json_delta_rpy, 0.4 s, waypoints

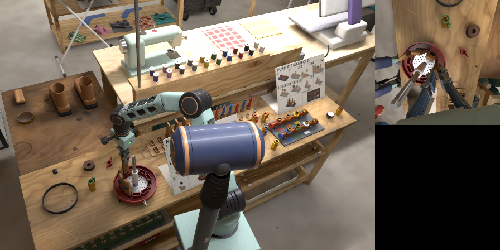R 472 280 183, 0 0 -100, 89 46 0, 11. Base. Camera -443 394 1378, 63 -28 -72, -33 -94 8

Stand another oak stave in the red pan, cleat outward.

{"arm": {"position": {"x": -0.3, "y": -0.2, "z": -16.9}, "rotation": {"roll": -0.2, "pitch": -0.4, "yaw": 0.1}, "grip": 0.00}, "base": {"forward": -0.1, "left": 0.1, "turn_left": 0.0}}
